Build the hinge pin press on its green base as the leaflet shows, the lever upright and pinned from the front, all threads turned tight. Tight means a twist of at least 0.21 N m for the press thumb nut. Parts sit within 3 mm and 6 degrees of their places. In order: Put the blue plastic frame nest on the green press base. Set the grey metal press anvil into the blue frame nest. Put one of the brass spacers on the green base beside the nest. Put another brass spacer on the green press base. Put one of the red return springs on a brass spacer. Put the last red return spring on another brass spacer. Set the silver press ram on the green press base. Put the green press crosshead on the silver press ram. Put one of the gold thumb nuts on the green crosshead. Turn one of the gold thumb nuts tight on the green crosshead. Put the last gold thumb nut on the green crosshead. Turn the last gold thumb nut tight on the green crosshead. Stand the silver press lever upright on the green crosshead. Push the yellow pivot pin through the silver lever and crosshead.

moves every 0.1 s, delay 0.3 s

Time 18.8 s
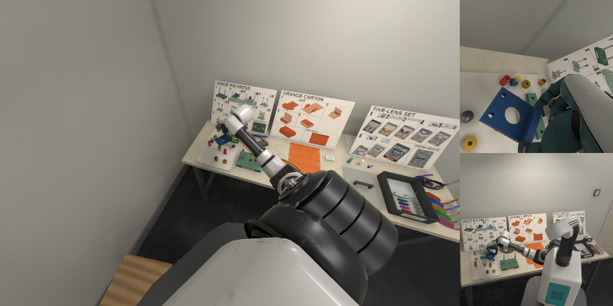C551 R501646402501600500443500582033t515513624i514578625m506545563r490542556l478542551e556615316 E459551

R538500494500481501500
R538503495499481501500
R538509496499482500500t501533492r500501499
R537516496500482500500
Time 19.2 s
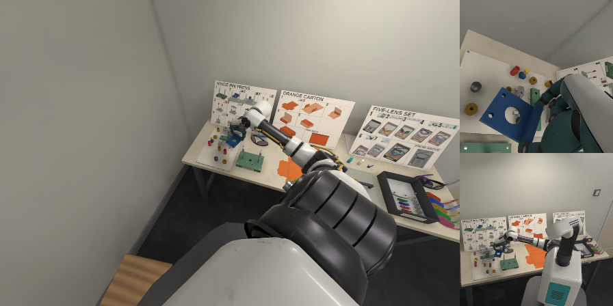C551 R515645400501600500422501562033t515513624i514578625m506545563r490542556l478542551e579598319 E459551

R529527497500486500500
R519537498500490500500
R509544497
R502544498500498500500
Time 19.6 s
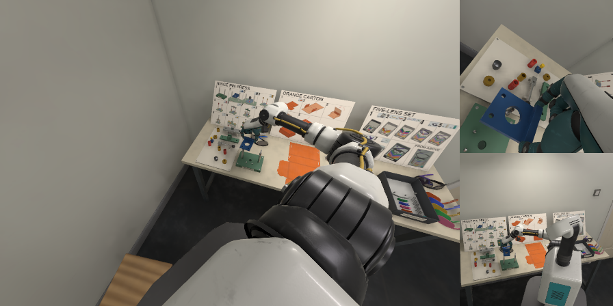C551 R531649399501600500408501539033t514513624i514578625m506545563r490543556l478542551e589582321 E459551

R499538498
R498531499
R499520499
R499511499
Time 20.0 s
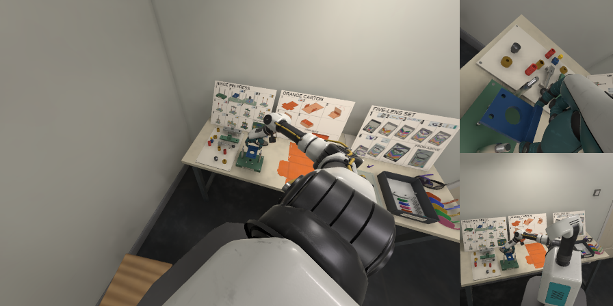C551 R536666398500600500405500530033t514514624i514578625m506545563r490543556l478542551e581595319 E459551

R500504499
hold
hold
hold
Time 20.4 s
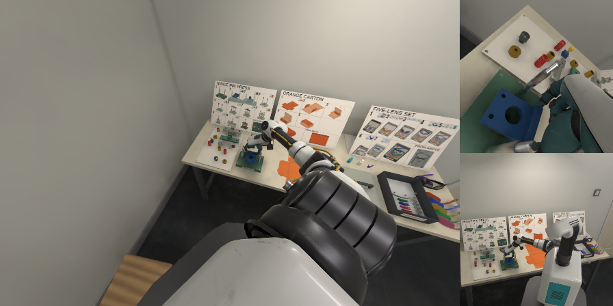C551 R536677398500600500405500530033t514514624i514578625m506545563r490543556l478542551e574602319 E459551

R499498499497501500500
R499499499494501500500
R498501499495501500500
R499502499
R500502498
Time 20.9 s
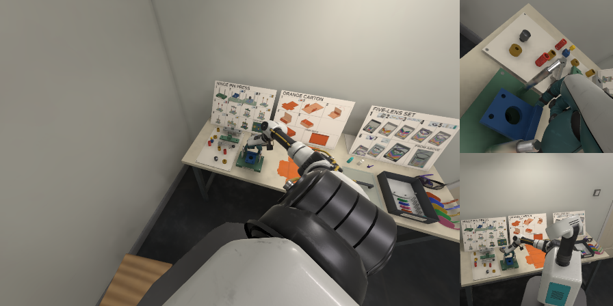C551 R536677398500600499405501531033t514514624i514578625m506545563r490543556l478542551e573603320 E459551

R500503498
R500503498
R499503499
R499503499
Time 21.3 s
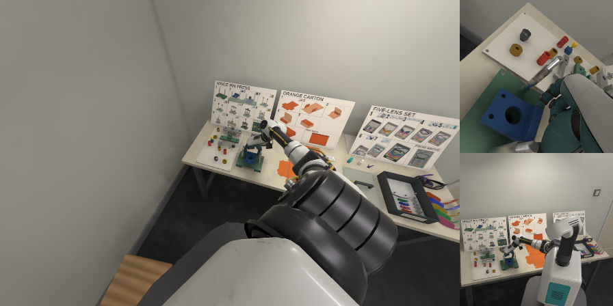C551 R536679398500600494405502531033t514514624i514578625m506545563r490543556l478542551e570603321 E459551

R499503499
hold
hold
hold
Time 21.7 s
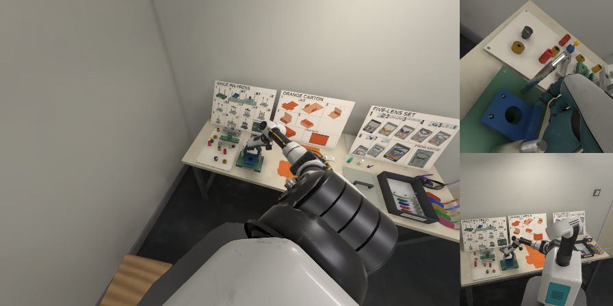C551 R536681398500600494405502531033t514514624i514578625m506545563r490543556l478542551e568604321 E459551

Rt501517498i502483498
Rt500499500i500499500
Rt500498500i500502500
Rt500496500i500504500
Rt500492500i500509500m500499503r500499502l500499501
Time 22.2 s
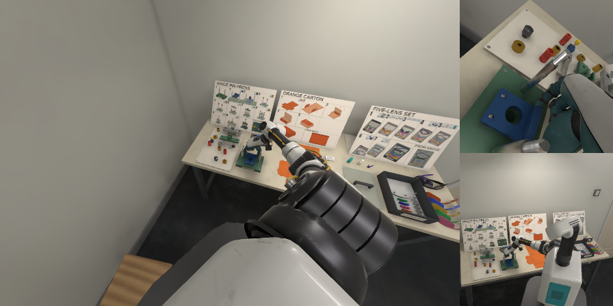C551 R536682398500600494405502531034t514513624i514579625m506545563r490543556l478542551e567605321 E459551

Rt501494500i501508500m500499507r500498506l501498505
Rt501498500i501503500m500498507r500499504l501499504
Rt501501500m500500506l501498504
R499494499m500500505r500498503l500499504
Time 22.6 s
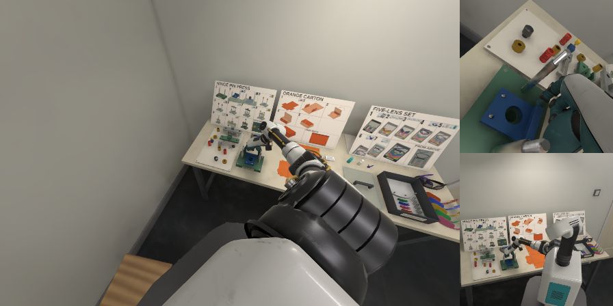C551 R536682398500600494405502531044t514506624i514586625m506544565r490542557l478541551e567605321 E459551

R499486499t500501500r500498504
R497475499500501500500l500501503
R492465499500503500500r500500502
R484459498501505500500t500503500i500497500r500501502l501500501
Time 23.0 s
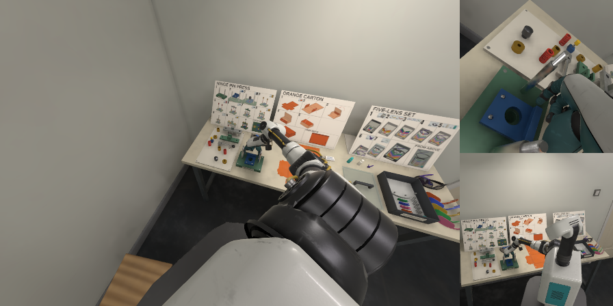C551 R536681398500600494405502531044t515506624i515587625m506543573r490540562l478539557e568604321 E459551

R476456497501508500500t501508500i501492500m500500498r500501500l501500499
R469456495501509500500t500503500i500496500m500501500r500501501l501500500
R465459495501510500500t501514499i501486499m500500499r500501499l500500499
R460466495501511500500t499500500i500498500m500500501r500500501l500500501
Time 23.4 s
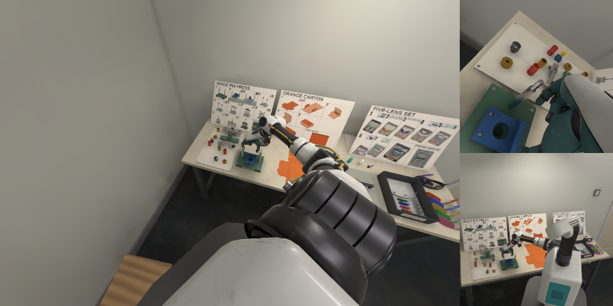C551 R531666398500600495407502536041t515508624i515585625m506543574r490540565l479539560e576600320 E459551

R454475495501511500500t500510499i500490499m500500499r500500499l500500499
R450490494501510500500t499500500i499502500m500500501r500500501l500500501
R450504495501510500500t500505500i500495500r499500500l501500500
R454517495501510500500t500500501i500501500r500500501l500500501
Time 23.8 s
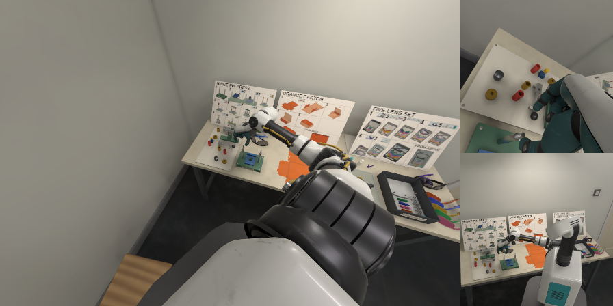C551 R516651396500600497413502550029t515516624i516576625m506543573r490540565l479539559e580597319 E459551

R461527495501510500500t501506499i501493499r500500499l500500499
R466534495501510500500t501500500i499501500r500500501l500499500
R471538496502509499500t500499500i499502501l501500500
R477535496502507499500r500500501
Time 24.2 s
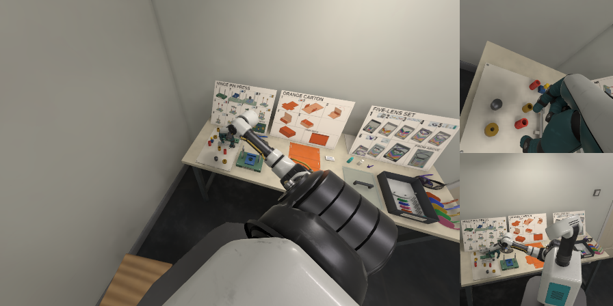C551 R497655394499600498422501562023t515520625i515572625m506543574r490540566l479539560e561614315 E459551

R482528497502506500500i500501500
R487520498501505500500
R492512498
R496505499501501500500
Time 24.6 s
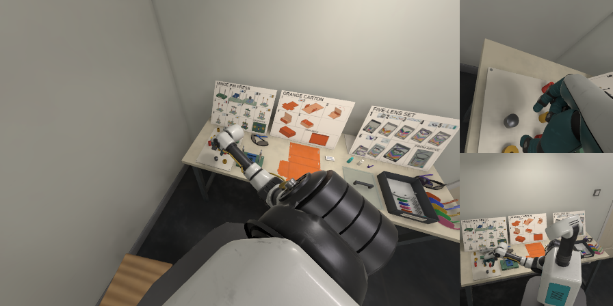C551 R486670393500600499430500571023t515521624i515573626m506543574r490540566l479539559e543623307 E459551

R499501499
R500499499
hold
hold
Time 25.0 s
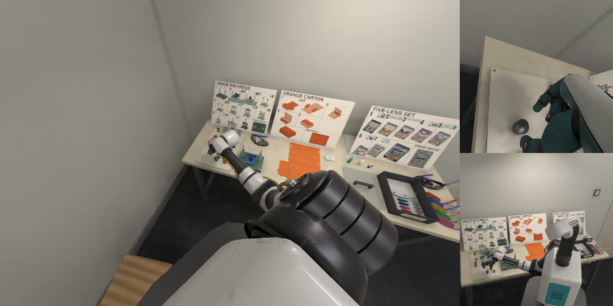C551 R482675393499600500432500574023t515520624i515573625m506543574r490540566l479539559e537625305 E459551

R500505499500501499500
R499512500
R499515501
R499514500
R500511499
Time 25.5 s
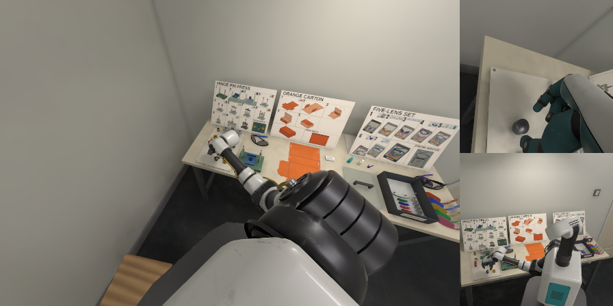C551 R483676393500600500433500574023t515520624i515573625m506543574r490540566l479539559e536625305 E459551

R500507499
R500502499
hold
hold
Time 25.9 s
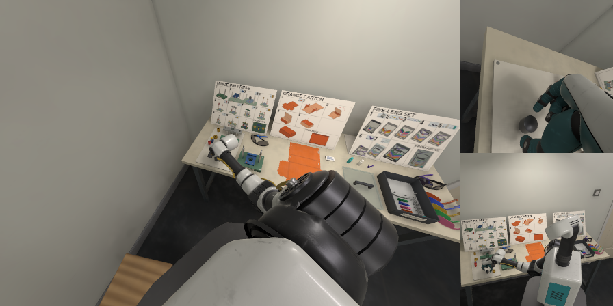C551 R482682393500600500433500574023t515520624i515573625m506543574r490540566l479539559e534625305 E459551

Rt500505500i500495500
R500499499
Rt500505500i500495500
Rt500504500i500495500
Rt500504500i500495500
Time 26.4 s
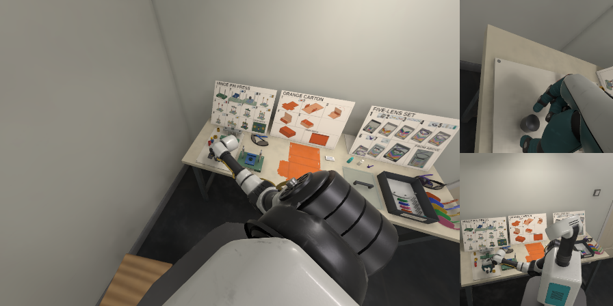C551 R482683393500600500433500574022t515521624i515572625m506543574r490540566l479539559e534625305 E459551

Rt500504500i500495500
Rt500504500i500495500
Rt500501499i500498499
Rt500506498i501494498m500500499r500500499l500500499
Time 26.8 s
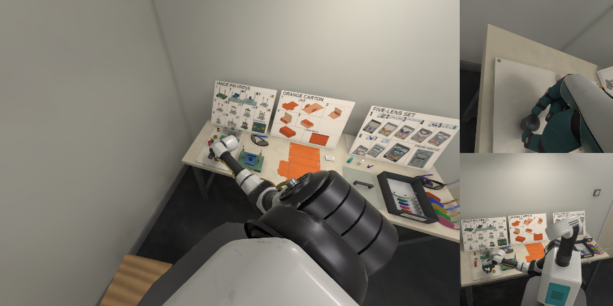C551 R483684393500600500433500574012t515527624i515566625m506543574r490540566l479539559e534625305 E459551

Rt501510497i502491497m500500497r500500497l500500497
Rt501512497i502490497
Ri501490497m500500497r500500497l501500497
Rm500500497r500500497
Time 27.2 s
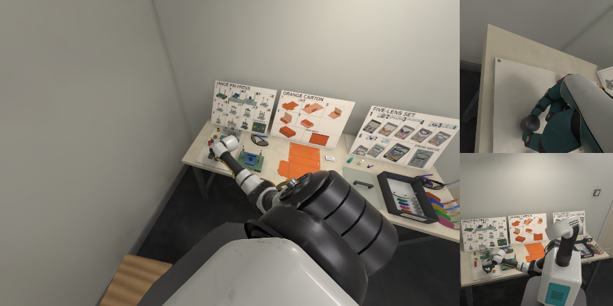C551 R483684393500600500433500574010t515528624i516563625m506544573r490540566l479539559e534625305 E459551

Rm500500497r500500497l501501498
Rm500500497r500500497l500500498
R500496499
R500489499m500500497r500501497l500500498
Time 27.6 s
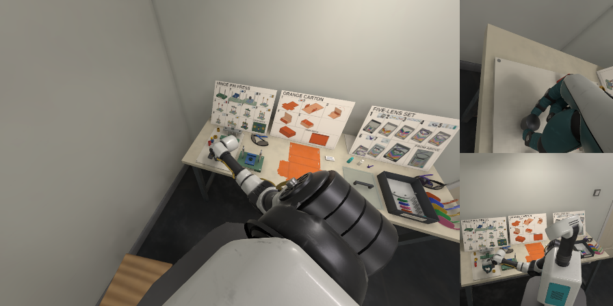C551 R483684393500600500433500574009t515529624i515563625m506544569r490540561l479539555e534625305 E459551

R501480499500501500500
R507467498500502500500m500500497l500501498
R514457498500503500500
R520452497500503500500m500501498r500501499l500501499
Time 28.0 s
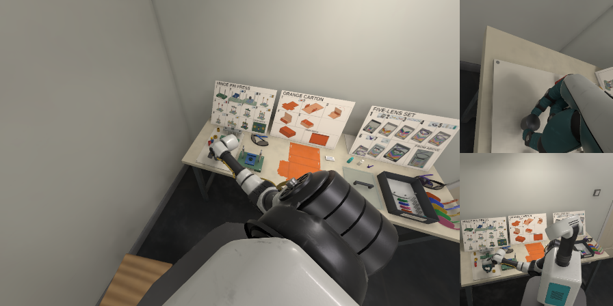C551 R483681393500600500433500574009t515529624i515563625m506544566r490540558l479540553e534625305 E459551

R523450497500504500500
R527451497500504500500
R532454498500504500500r499501499l500501500
R539461497499505500500
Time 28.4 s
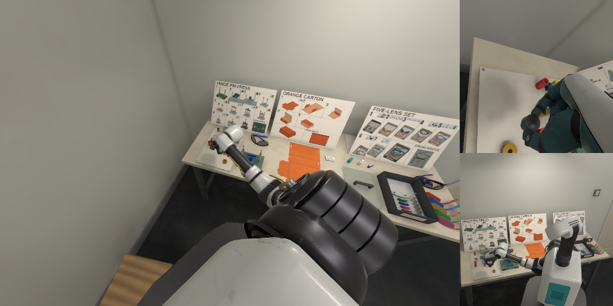C551 R489664393500600500436500577009t515529624i515563625m507544563r490541557l478541551e543624306 E459551

R544471497499505500500
R545483497499504500500
R544493497500504500500
R542503497500504500500
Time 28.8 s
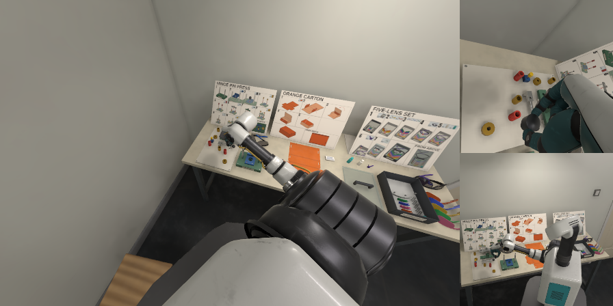C551 R504647392500600500442500581010t515529624i515563625m507545563r490542556l478542551e563616310 E459551

R541513497500504500500
R535524497499504500500
R525533498499504500500
R517539499500504500500
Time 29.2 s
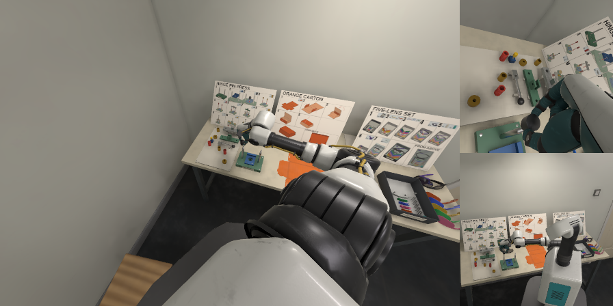C551 R522646392500600501447500585010t515529624i515563625m507545563r490542556l478542551e590591314 E459551

R511542499500504500500
R507539499500503499500
R503533499500502499500
R501524499
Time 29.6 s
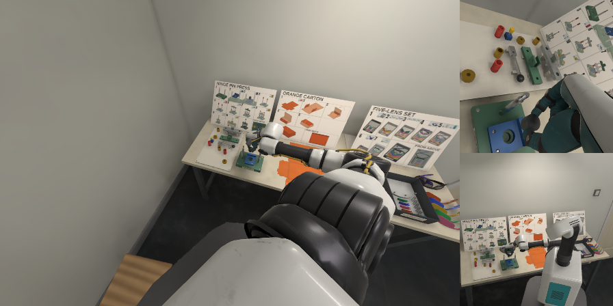C551 R532661391500600500452500588010t515529624i515563625m507545563r490542556l478542551e594590310 E459551

R500514499
R499506499
R499502499501500500500
hold
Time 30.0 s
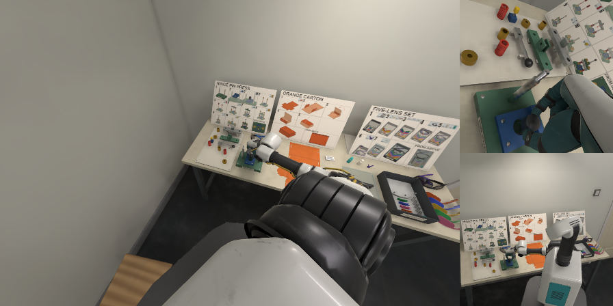C551 R534674391500600499454501589010t515529624i515563625m507545563r490542556l478542551e586605303 E459551

hold
hold
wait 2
R499498500
hold
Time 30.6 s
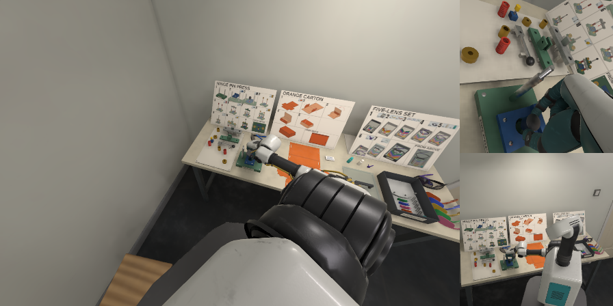C551 R534676391500600500454500589010t515529624i515563625m507545563r490542556l478542551e585607302 E459551

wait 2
R499499500
R499499500500500501500
R499500500499500502500
R499502499
R499503499
R499503499
R499503500
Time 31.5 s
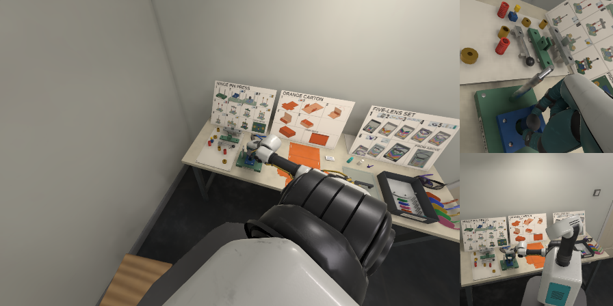C551 R534676391499600499454500589010t515529624i515563625m507545563r490542556l478542551e584607302 E459551

R499503500
R499503499
R499503499
R500503499
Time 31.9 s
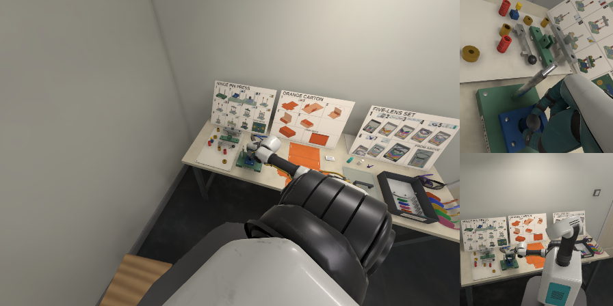C551 R534678391498600499454500589010t515529624i515563625m507545563r490542556l478542551e583608302 E459551

R500503499
R499502499
hold
hold
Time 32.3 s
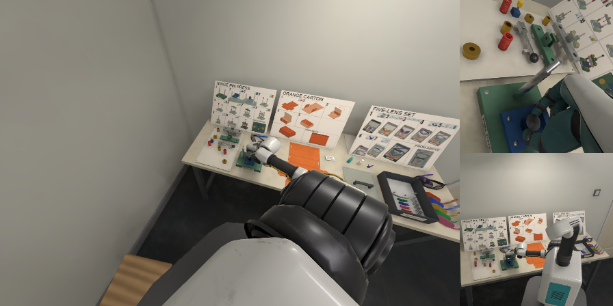C551 R534680391498600499454500589010t515529624i515563625m507545563r490542556l478542551e582610301 E459551

Rt500508498i501492498r500501500
Rt500503499i500497499r500501500
Rt500499500i500501500r500499500
Rt500497500i500503500r500499500
R499500500t500496500i500505500
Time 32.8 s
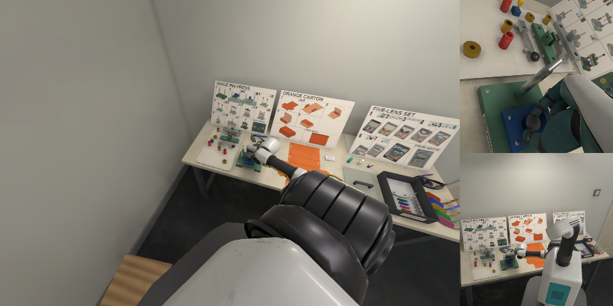C551 R534681391498600499454500589010t515529624i515563625m507545563r490543556l478542551e581610301 E459551

Rt500496500
Ri500504500
Rt500497500
R500498499i500503500
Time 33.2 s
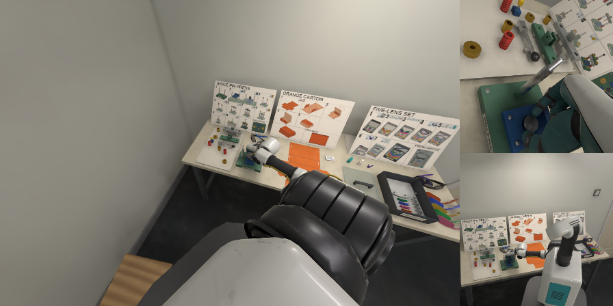C551 R534681391498600499454500589014t515526624i515565625m507545563r490542556l478542551e581610301 E459551

R500490499i500502501
R499480500501501500500
R495468502501504501500m500499504r500499502l500499501
R491459504500507502500m500499506r500497503l501497503
R486453506500511503500m500500506r500499506l501498505
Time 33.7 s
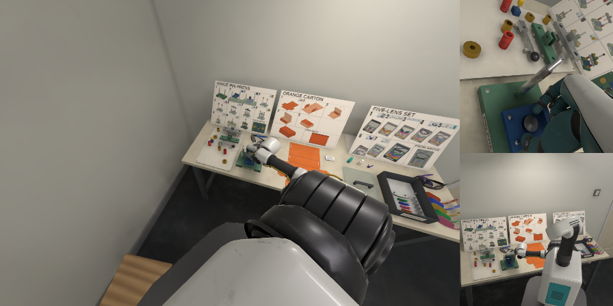C551 R534680391498600499454500589019t515523624i515570625m507545563r490542556l478542551e582609301 E459551

R481451508500514505500m500500506r500500504l500500504
R474455512500516506500m500500505r500500503l500500502
R468464515500517506500m500499503r500500502l500500502
R465488517500517505500m500500502r500500502
